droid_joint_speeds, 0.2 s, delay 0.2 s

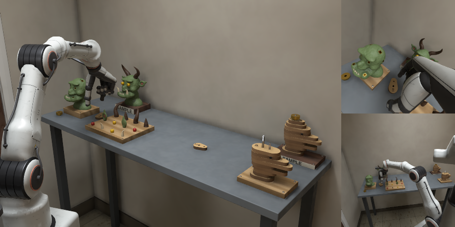R joints -8 27 75 -13 50 8, 787 148 962, -4 22 -97, 99 -14 -7, 57, tips 22 13 177, 21 120 178, 9 62 104, -14 57 92, -30 56 83. Torso joints 384. Base. Camera -713 -725 1513, 89 30 -35, 31 -95 -1

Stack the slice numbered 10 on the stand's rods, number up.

[0.02, 0.06, 0.09, 0.30, -0.20, -0.66, 0.59, 0.004, -0.003, 0.000, 0.000, 0.006, 0.000, 0.000, 0.000, -0.002, 0.000, 0.000, 0.000, 0.000, 0.000, 0.000, 0.000, 0.000, 0.000, 0.00]
